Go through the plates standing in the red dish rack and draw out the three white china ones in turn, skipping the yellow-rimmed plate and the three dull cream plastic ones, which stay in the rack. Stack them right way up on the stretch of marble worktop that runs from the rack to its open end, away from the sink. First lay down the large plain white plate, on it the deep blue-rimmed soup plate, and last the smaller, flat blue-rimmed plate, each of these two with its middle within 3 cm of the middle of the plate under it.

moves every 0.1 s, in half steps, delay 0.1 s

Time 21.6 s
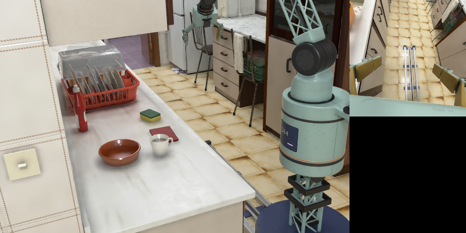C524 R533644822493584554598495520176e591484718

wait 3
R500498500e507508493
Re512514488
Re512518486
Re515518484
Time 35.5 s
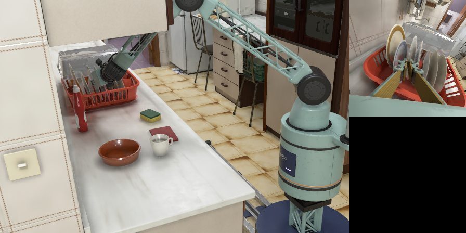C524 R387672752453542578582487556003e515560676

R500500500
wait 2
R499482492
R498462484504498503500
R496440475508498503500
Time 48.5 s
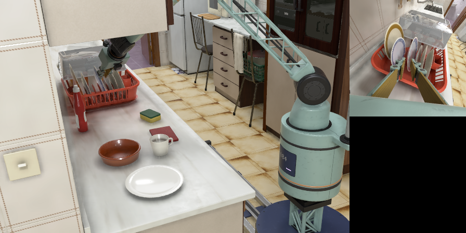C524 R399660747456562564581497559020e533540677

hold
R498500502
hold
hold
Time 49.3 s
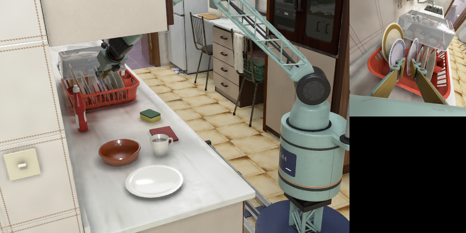C524 R396664752455562565581496559020e530544680

R482522524
R490516515
R495506507
hold
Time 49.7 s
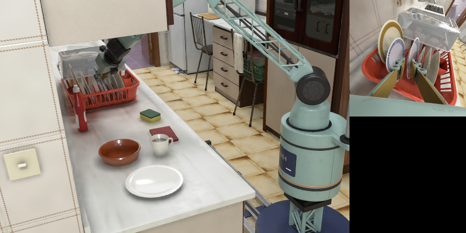C524 R392668757455562565580496559020e526548683

hold
R500500500500500500480
hold
hold
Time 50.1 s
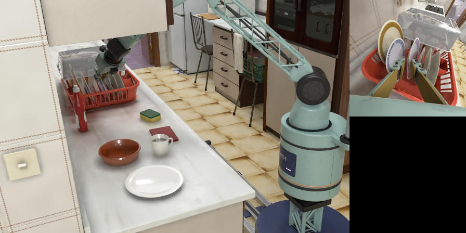C524 R392668757455562565580496559019e525549684

hold
hold
hold
hold
hold
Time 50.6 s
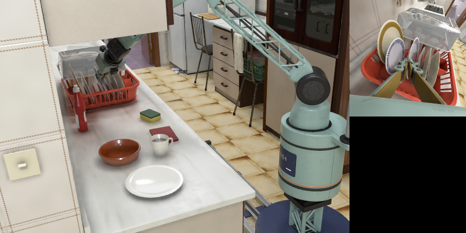C524 R393668757455562565580496559002e525549684

R498482490506498503500
R497464477512496504500
R499442465517496507500
R498434461521496509500
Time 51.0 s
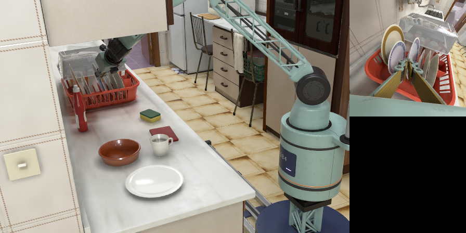C524 R392663754452557567579495561002e527547682

R499424451525496510500
R503426440527496508500
R512448421523496508500
R520472408521496507500
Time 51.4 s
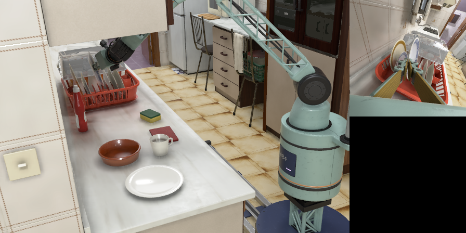C524 R393648743446542573577490563002e531542673

R527492399518498505500
R532508398514498500500
R538512396513496496500
R542514399511494492500
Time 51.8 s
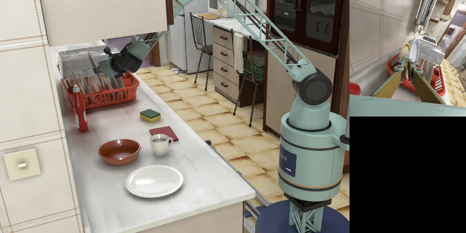C524 R399647721442531575575485565002e533539660

R545514400512492488500
R547516402513492484500
R549516402515490484500
R551518403513490482500
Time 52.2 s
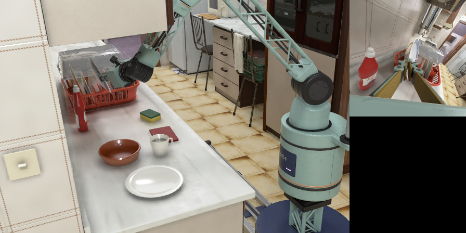C524 R409650699439530573568472568002e537536649

R551518405513490482500
R551516405513490482500
R551518405513490482500
R551518403515490482500
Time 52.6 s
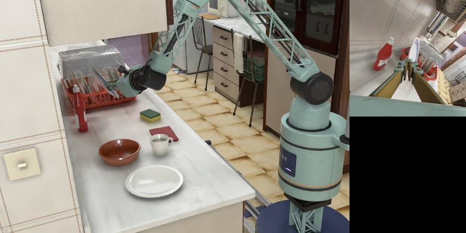C524 R420654678436530571557458570002e542534637

R549518402515490482500
R549518402515490482500
R551518405513490482500
R551518405513488482500
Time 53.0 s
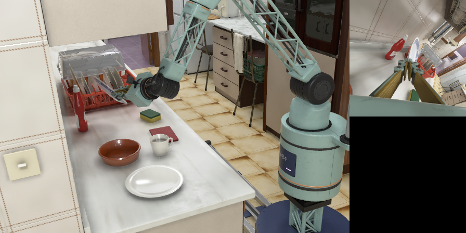C524 R431657657434532568545444569002e547533625

R551516403513488482500
R549516402513490482500
R551518403515490482500
R551518403515488482500
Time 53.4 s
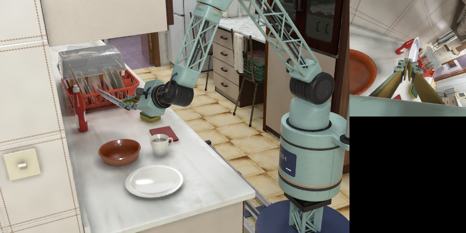C524 R442661636433534565531433567002e553532613

R551518403515488482500
R551518403513488482500
R549518402513488484500
R551518403513488484500
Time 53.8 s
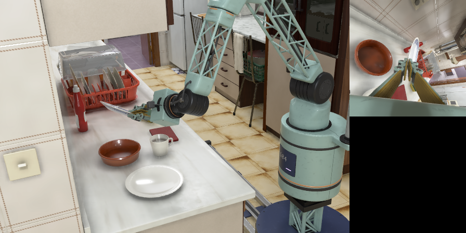C524 R453664615431536563516423562002e560533601

R549518402515488482500
R551518403515488482500
R549518402513488482500
R551518403513488484500
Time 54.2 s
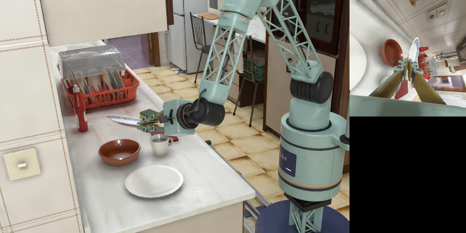C524 R464668594431539560500416554002e566535589

R551518403513488484500
R551518401513488484500
R551518403513488482500
R549518402515486482500
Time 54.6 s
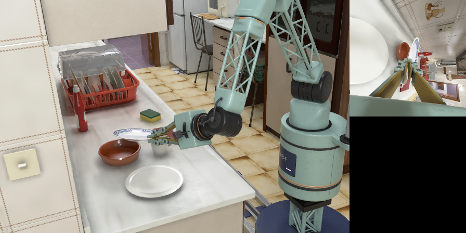C524 R475671573431542558485412546002e574538577

R549518402515486484500
R551520403513488484500
R550526406513488484500
R543536415510488485500
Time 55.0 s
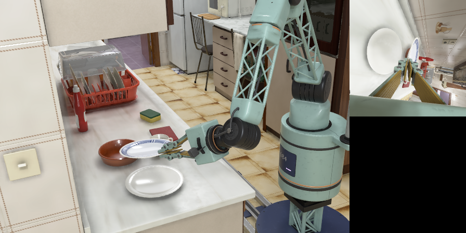C524 R486675552431546557470411535002e581542566

R526552445507492491500
R511560477
R503548496
R502528500
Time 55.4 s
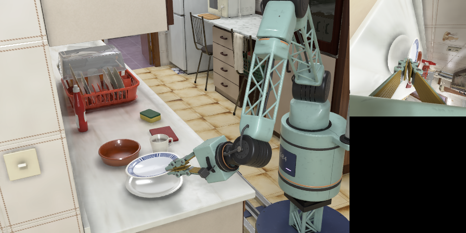C524 R490686543432547556464411529002e583550556

hold
hold
hold
R500500498502498502500
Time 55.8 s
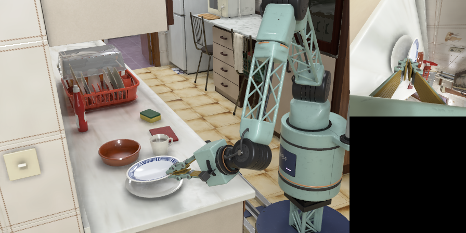C524 R490688543432548555463412530002e582552555

hold
hold
R500512502
R500526500
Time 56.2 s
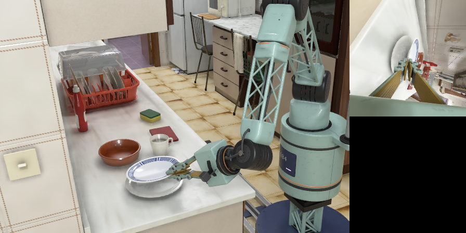C524 R490688542431547555463412529002e582552555

R498532500
R500530500
R500524500
R500518498
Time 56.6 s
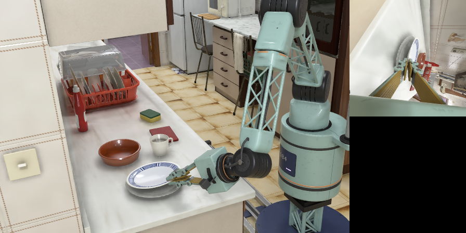C524 R490695542431547555463412529002e580556552

hold
hold
hold
R500500502500500500510
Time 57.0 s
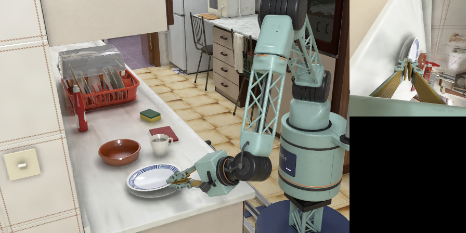C524 R490697542431547555464411529002e580558550

hold
hold
hold
R500500498498500498500
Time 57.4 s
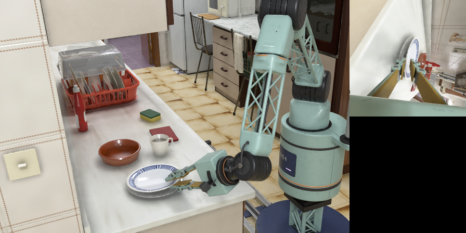C524 R490697542431547555464412529016e579558551

R500500498493500493500
R500498500490500486500
R499496504485500480500
R498496502481500477500
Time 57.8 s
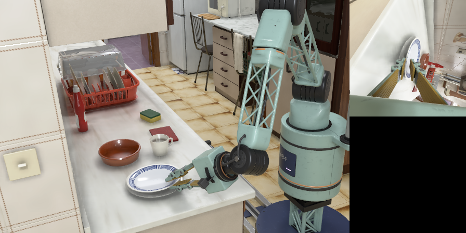C524 R490697542434554553458416533016e579555553

R498496502480500475500
R500498500480500475500
R502496500478500474500
R505494497478500474500
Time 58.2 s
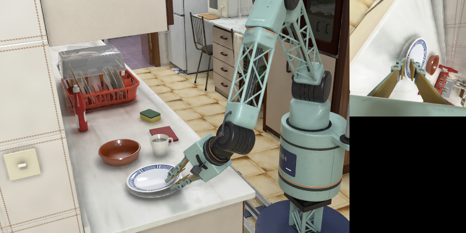C524 R490696542445571544445429544016e578545564

R507494497480500475500
R507496493482500475500
R509498491485500480500
R512498488488500486500
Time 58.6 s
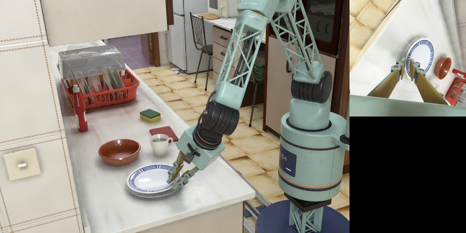C524 R492696541458584534434446552016e576538575

R519492485
R521486483
R518484487
R509488493
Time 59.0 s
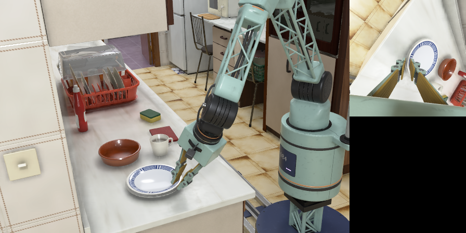C524 R496693538461587531432451554016e578536578

hold
hold
hold
R500472500497508504500
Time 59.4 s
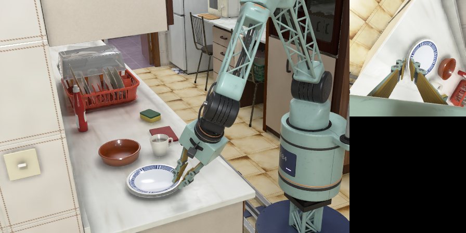C524 R496692537462587531432451554016e579535578

R500444502494516511504
R494422513493524517500
R483422530493528519500
R465442559493528517500
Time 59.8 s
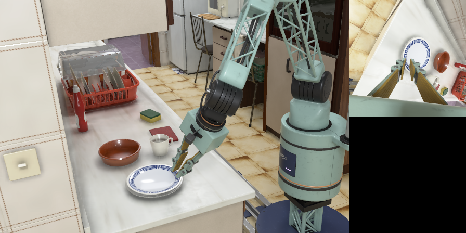C524 R495680539458585532444448565016e583530582

R451470584496524516500
R443492597496520514500
R443494599498518514500
R443492599498518514500
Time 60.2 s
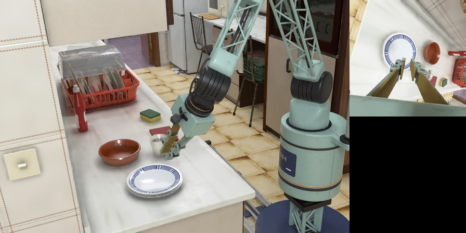C524 R485674557455582535462447576020e582525592

R443496597498520514500
R444494601498520514500
R443496599498518516500
R445496599498518516500
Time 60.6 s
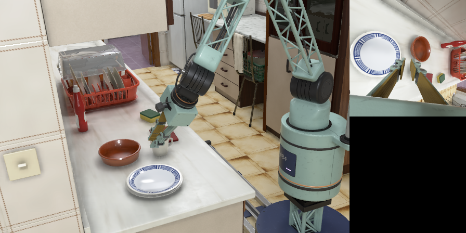C524 R472672578453579539478447582020e576524601

R445494599496518514500
R443494599496520514500
R442494601498520516500
R443494599498518516500
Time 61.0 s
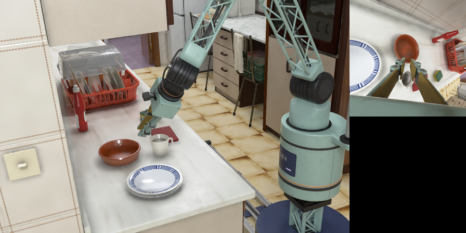C524 R460671599452577542495450586020e571523610

R445494599498518514500
R445494599498518514500
R443496599498518516500
R444494601498518516500
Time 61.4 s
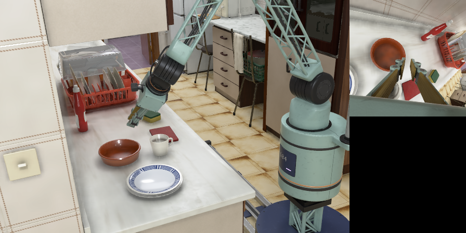C524 R448670620451574546511453587020e564523619

R445496599498518516500
R443496599498518516500
R441496598498518514500
R443494599498518514500
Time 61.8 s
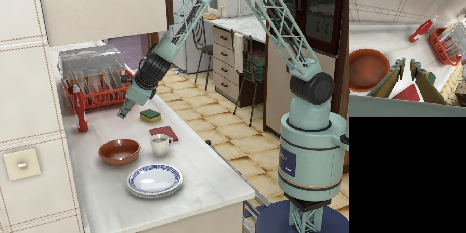C524 R436669641451571551528458586020e557525627

R445494599498518516500
R445494599498518516500
R443496599498518516500
R443496599498518516500
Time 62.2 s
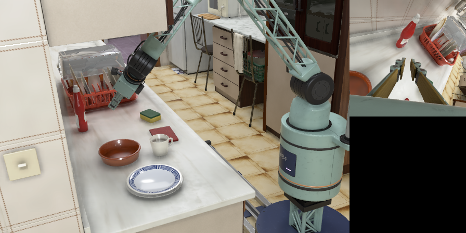C524 R424667663452569555543464583020e549529636

R443494599498518516500
R442496601498518516500
R443494599498518516500
R443494599498518516500
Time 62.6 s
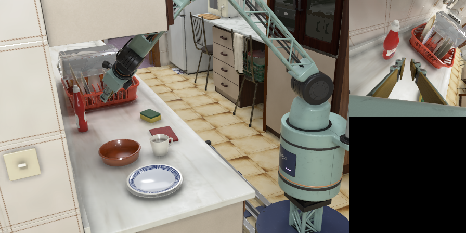C524 R412666684454566559558472576020e541533645

R443496599498516516500
R442496601498516516500
R442494601498518516500
R443494599498518516500
